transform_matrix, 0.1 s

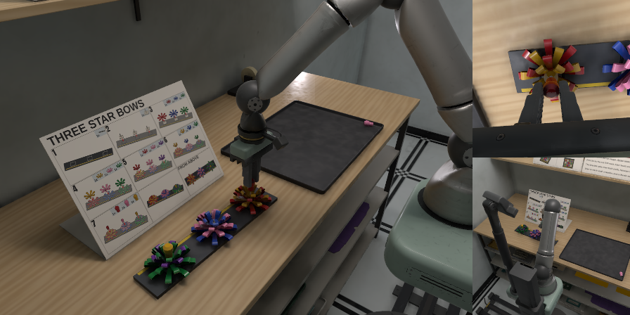R 481 201 890, 0 0 -100, 8 100 0, 19. Camera 50 863 1455, 49 -68 -53, -81 -59 0
matrix: -0.997 0.077 -0.005 0.481 0.077 0.997 -0.002 0.201 0.005 -0.002 -1.000 0.890; gripper: 0.019

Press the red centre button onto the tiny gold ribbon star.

matrix: -0.997 0.078 -0.008 0.481 0.078 0.997 0.004 0.200 0.008 0.004 -1.000 0.885; gripper: 0.000
